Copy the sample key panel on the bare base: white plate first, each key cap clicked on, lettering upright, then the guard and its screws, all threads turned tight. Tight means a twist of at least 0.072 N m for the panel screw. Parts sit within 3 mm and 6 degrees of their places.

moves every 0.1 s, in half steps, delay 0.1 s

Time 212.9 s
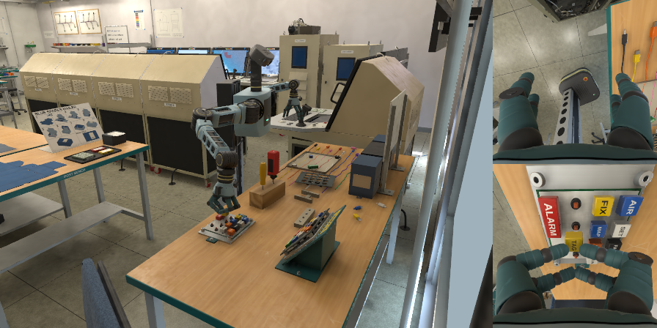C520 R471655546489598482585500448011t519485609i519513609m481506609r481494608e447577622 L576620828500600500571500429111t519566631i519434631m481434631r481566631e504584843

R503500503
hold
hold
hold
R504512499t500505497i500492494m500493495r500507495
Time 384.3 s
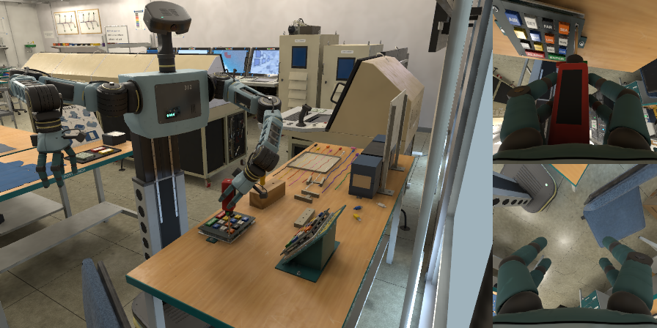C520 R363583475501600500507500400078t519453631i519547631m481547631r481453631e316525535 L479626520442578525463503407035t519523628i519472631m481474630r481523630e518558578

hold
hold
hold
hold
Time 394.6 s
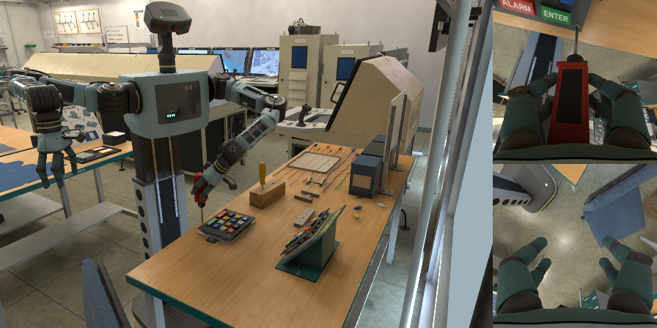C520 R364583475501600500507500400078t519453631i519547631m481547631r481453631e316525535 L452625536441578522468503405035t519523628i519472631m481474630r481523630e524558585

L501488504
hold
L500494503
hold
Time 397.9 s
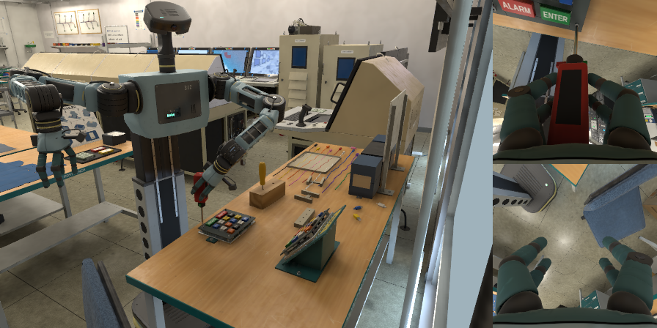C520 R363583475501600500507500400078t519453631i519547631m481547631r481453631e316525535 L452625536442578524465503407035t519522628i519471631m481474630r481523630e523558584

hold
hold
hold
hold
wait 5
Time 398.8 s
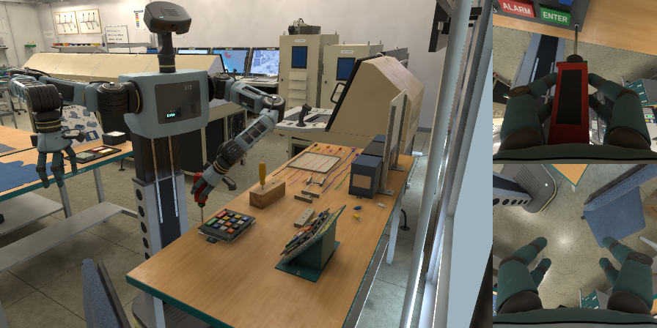C520 R363583475501600500507500400078t519453631i519547631m481547631r481453631e316525535 L452625536442578525464503407035t519522628i519471631m481474630r481523630e523558584

L501508504499498501500
L501502504499496501500
L501496504500492500500
L500492503500492500500
L498490504
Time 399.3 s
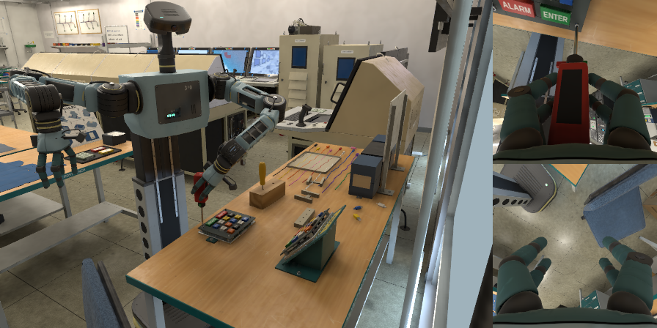C520 R364583475501600500507500400078t519453631i519547631m481547631r481453631e316525535 L453625536442578523466503406035t519523629i519472631m481474630r481523630e523558585

L498488504
L498490504
L500492503
hold
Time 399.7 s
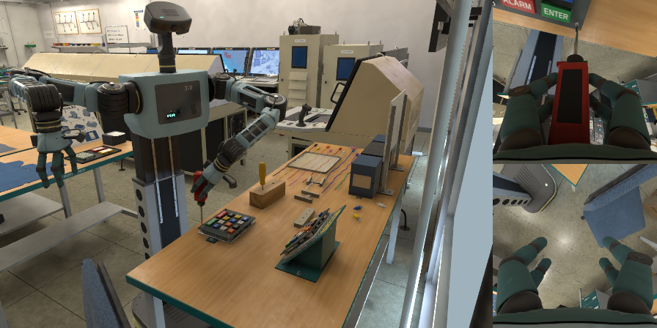C520 R364583475501600500507500400078t519453631i519547631m481547631r481453631e316525536 L452624536441578522468503405035t519523629i519472631m481474630r481523630e524558586

hold
hold
hold
L501484504
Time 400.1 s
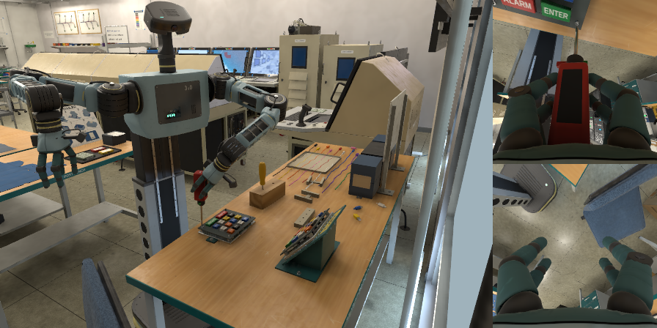C520 R364583475501600500507500400078t519453631i519547631m481547631r481453631e316525535 L452623536441578522468503405035t519523629i519472631m481474630r481523630e524557586

L501474504
L501470501499506501500
L500478500499510501500
L500488500500510500500
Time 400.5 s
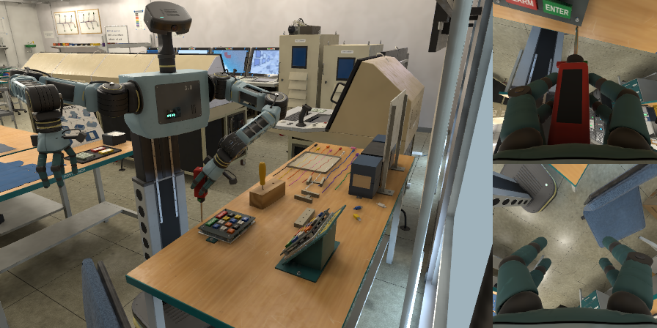C520 R364583475501600500507500400078t519453631i519547631m481547631r481453631e316525535 L452619536441578523466502406035t519523629i519472631m481474630r481523630e525556586

hold
hold
hold
L498508504
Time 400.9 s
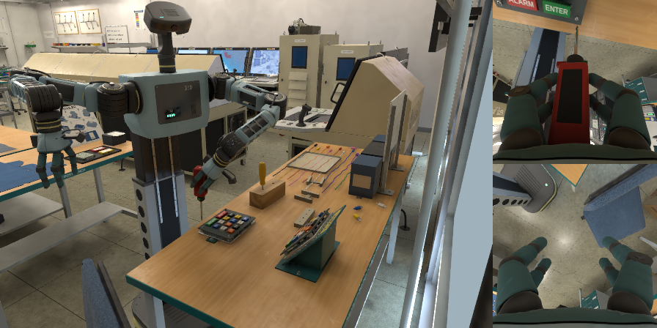C520 R364583475501600500507500400078t519453631i519547631m481547631r481453631e316525535 L452619536442578525463502407035t519523629i519472631m481474630r481523630e524555585

L498518504
L498524504499500499500
L501524504
L501518504
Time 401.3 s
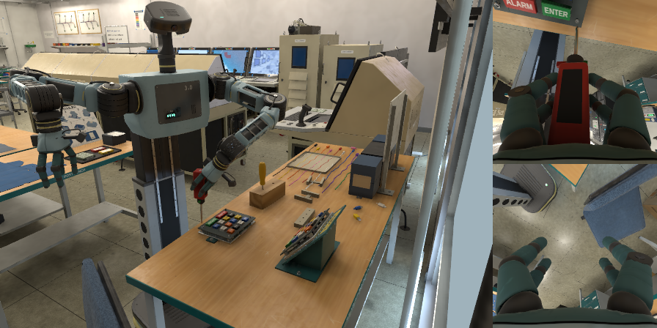C520 R364583475501600500507500400078t519453631i519547631m481547631r481453631e316525535 L452622536443578525463502407035t519523629i519472631m481474630r481523630e523557585

L501514504
L500512503
L500512503
L500512503
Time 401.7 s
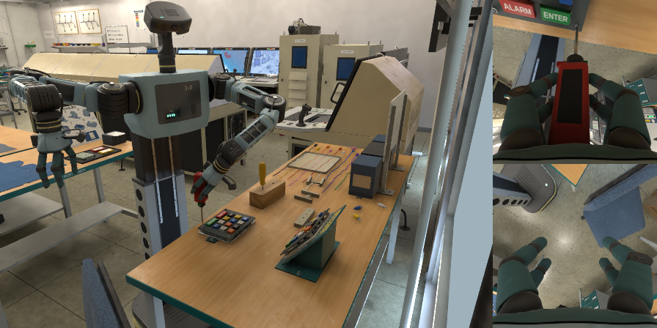C520 R364583475501600500507500400078t519453631i519547631m481547631r481453631e316525535 L452625536443578525463502407035t519523629i519472631m481474630r481523630e523558584

L500514503
L500516503
hold
hold
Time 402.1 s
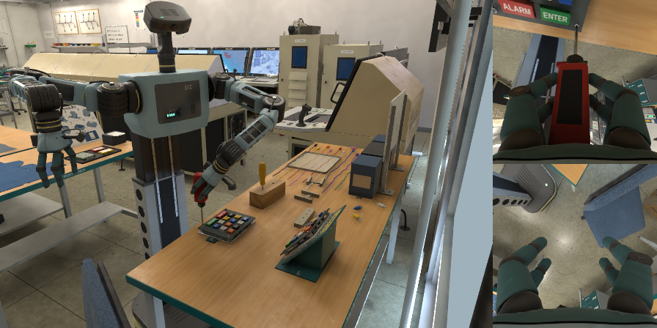C520 R363583475501600500507500400078t519453631i519547631m481547631r481453631e316525535 L452625536443578524463502407035t519523629i519472631m481474630r481523630e523558584

hold
hold
hold
hold
hold
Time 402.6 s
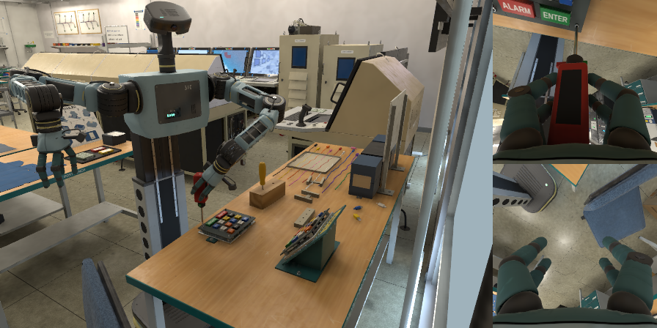C520 R363583475501600500507500400078t519453631i519547631m481547631r481453631e316525535 L452626536442578524465503406035t519522628i519471631m481474630r481523630e523559585

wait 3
L501506504500500500500
L501500504500498500500
L501496504499496501500
L501492504499496501500
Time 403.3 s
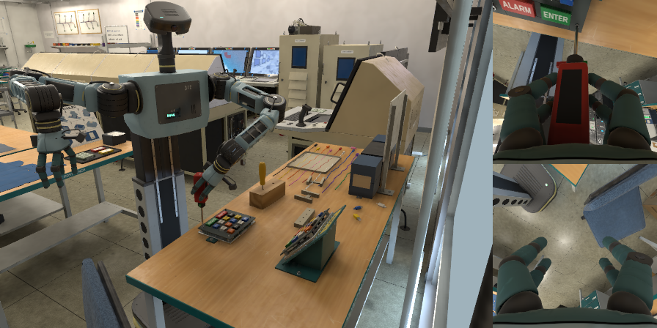C520 R363583475501600500507500400078t519453631i519547631m481547631r481453631e316525535 L452625536442578523466503406035t519523629i519472631m481474630r481523630e523558585

L500490506
L498486504
L498488504
L500490503500500500500
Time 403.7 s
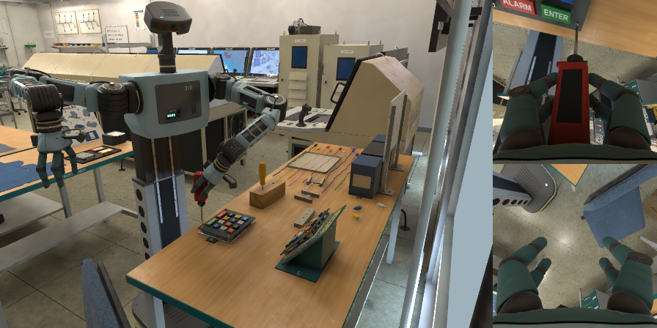C520 R364583475501600500507500400078t519453631i519547631m481547631r481453631e316525536 L452624537442578522468502405035t519523629i519472631m481474630r481523630e524558586

hold
hold
hold
hold
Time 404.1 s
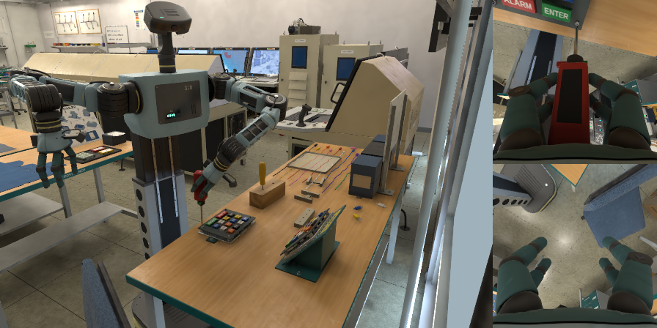C520 R364583475501600500507500400078t519453631i519547631m481547631r481453631e316525535 L452623537442578522468502405035t519523629i519472631m481474630r481523630e524557586

hold
L504484510
L511470520
L529472546500502500500
L545484573
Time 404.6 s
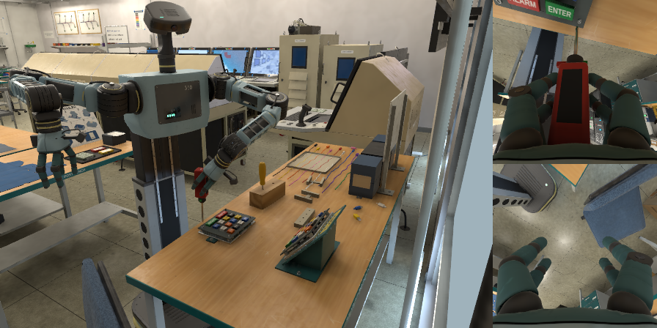C520 R364583475501600500507500400078t519453631i519547631m481547631r481453631e316525535 L453620538442578521468502405035t519523629i519472631m481474630r481523630e525556588

L556494593500504500500e542480587
L561496601500506500500e537478593
L563496603e530478597
L558496599503506500500
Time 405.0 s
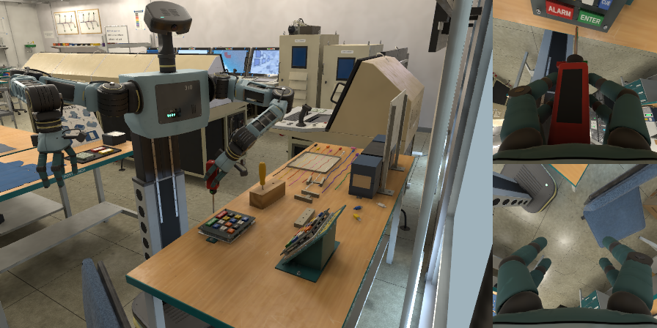C520 R364583475501600500507500400078t519453631i519547631m481547631r481453631e316525535 L464619554442579522466501406035t519523629i519472631m481474630r481523630e533553602

L549498583
L539498565
L523498539
L509498519
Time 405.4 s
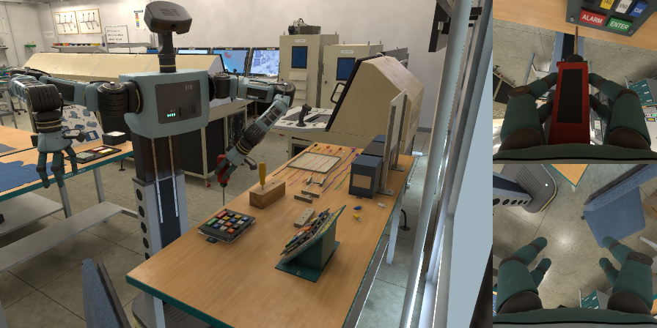C520 R364583475501600500507500400078t519453631i519547631m481547631r481453631e316525535 L472619568443578523465502407035t519523629i519472631m481474630r481523630e536550619

L501500507500502500500
hold
L500498503500502500500
hold
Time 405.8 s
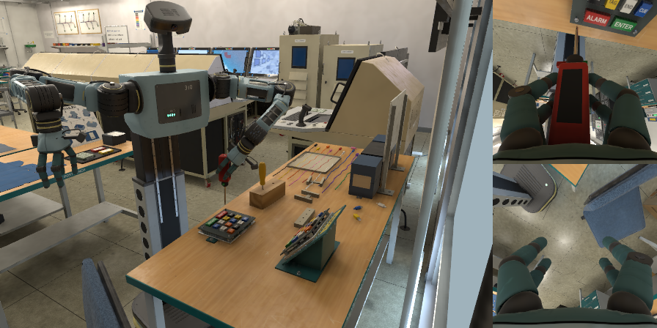C520 R364583475501600500507500400078t519453631i519547631m481547631r481453631e316525535 L473619570443578524463502407035t519523629i519472631m481474630r481523630e536550621

hold
L500508503
L501518501501500499500
L501522501
L501518501
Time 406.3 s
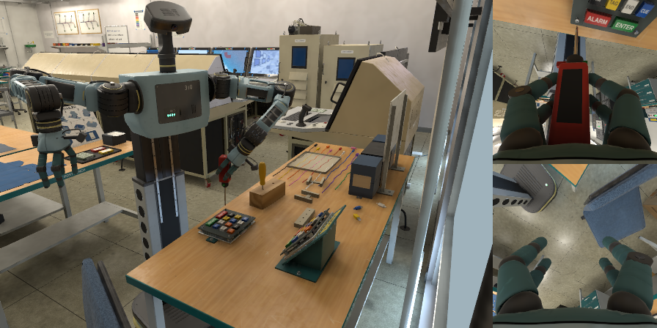C520 R364583475501600500507500400078t519453631i519547631m481547631r481453631e316525535 L473620570443578525463503407035t519523629i519472631m481474630r481523630e536550620

L500514503
L500510503
L500510503
L499510501499500499500
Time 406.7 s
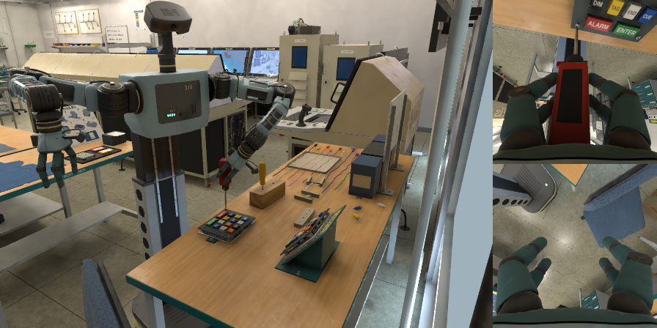C520 R364583475501600500507500400078t519453631i519547631m481547631r481453631e316525535 L473624570443578525463503407035t519523629i519472631m481474630r481523630e536552619

L500512503
L500514503
hold
L500514503
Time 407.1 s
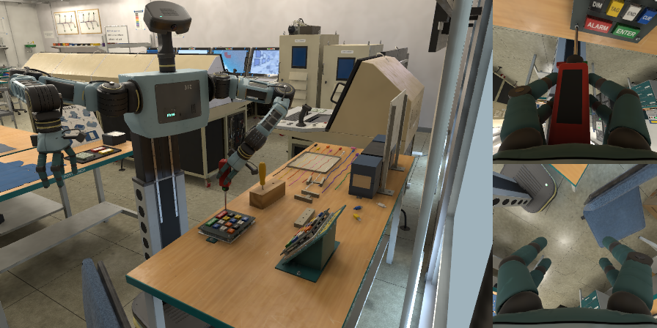C520 R363583475501600500507500400078t519453631i519547631m481547631r481453631e316525535 L473624569443579525463503407035t519523629i519472631m481474630r481523630e535552619

hold
L501516504
hold
hold
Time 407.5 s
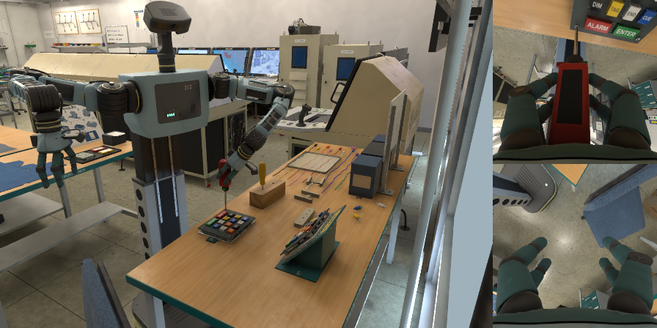C520 R363583475501600500507500400078t519453631i519547631m481547631r481453631e316525535 L473624569443579525463503407035t519523629i519472631m481474630r481523630e535552619

hold
hold
hold
hold
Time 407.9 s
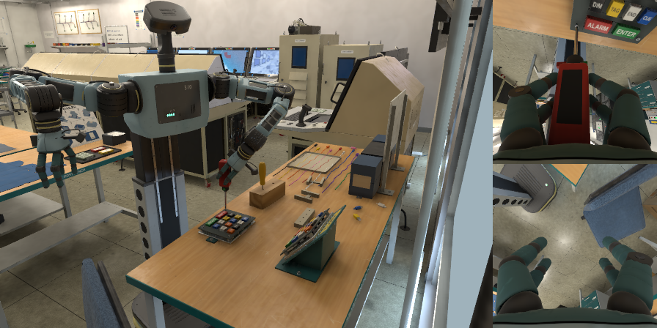C520 R363583475501600500507500400078t519453631i519547631m481547631r481453631e316525535 L473625569443579525463503407035t519523629i519472631m481474630r481523630e535552619

hold
L500516503
hold
hold
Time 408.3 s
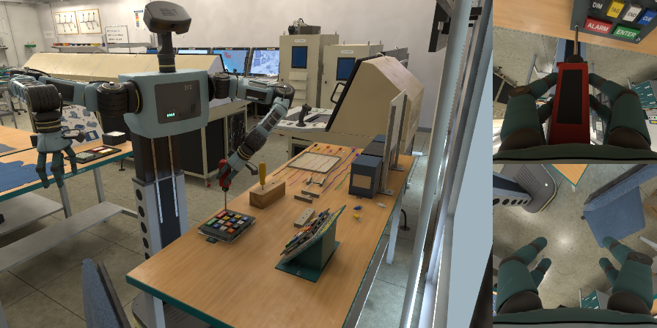C520 R363583475501600500507500400078t519453631i519547631m481547631r481453631e316525535 L473625569443579525463503407035t519523629i519472631m481474630r481523630e535552619

hold
hold
hold
L500516506
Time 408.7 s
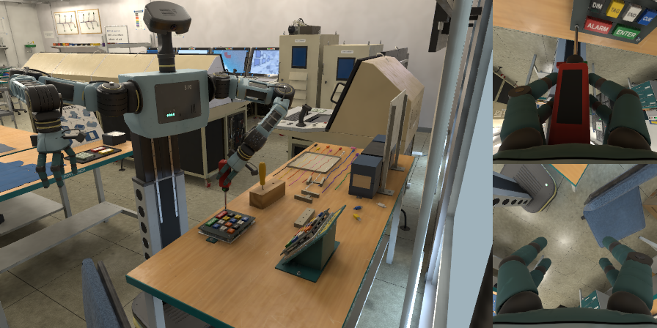C520 R363583475501600500507500400078t519453631i519547631m481547631r481453631e316525535 L473625569444579525463503407035t519523629i519472631m481474630r481523630e535552619

hold
hold
hold
hold
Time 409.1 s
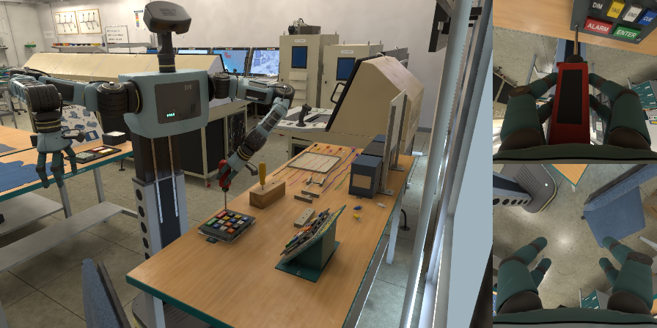C520 R363583475501600500507500400078t519453631i519547631m481547631r481453631e316525535 L473625569444579525463503407035t519523629i519472631m481474630r481523630e535552619

hold
L501514504
hold
hold
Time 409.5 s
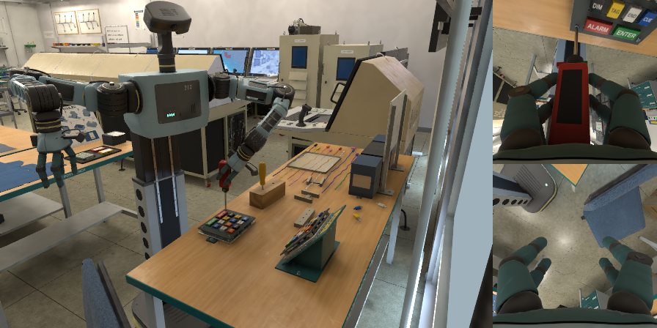C520 R363583475501600500507500400078t519453631i519547631m481547631r481453631e316525535 L473626569443579525464503407035t519523629i519472631m481475630r481523630e535553619

hold
hold
hold
hold
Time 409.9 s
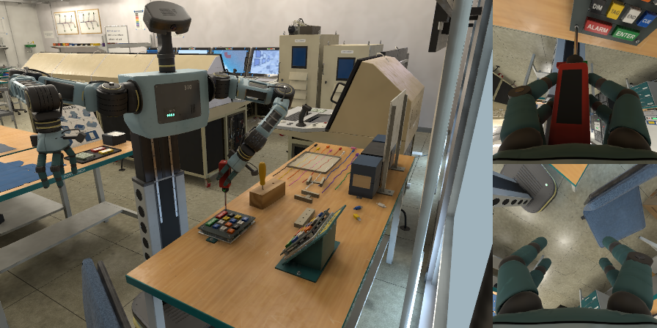C520 R363583475501600500507500400078t519453631i519547631m481547631r481453631e316525535 L473626569443579524465503406035t519523629i519472631m481475630r481524630e535553619

hold
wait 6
L500506506500500500500
L500500506500498500500
L500494506500496500500
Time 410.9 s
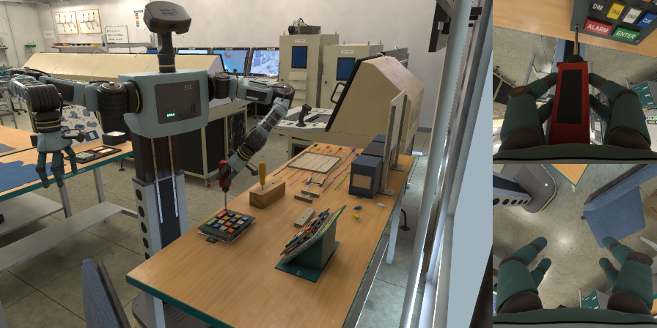C520 R363583475501600500507500400078t519453631i519547631m481547631r481453631e316525535 L473625569443579524465503406035t519523629i519472631m481475630r481523630e535552620

L500490503500496500500
L500488503500496500500
L500486503
L498490504
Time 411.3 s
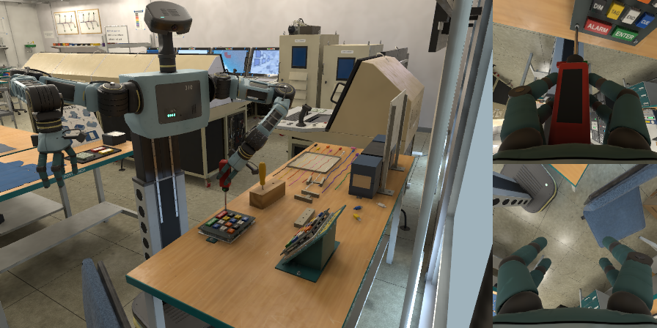C520 R364583475501600500507500400078t519453631i519547631m481547631r481453631e316525535 L473624569442579522468503405035t519523629i519472631m481475630r481523630e536552621

L500492503
hold
hold
hold
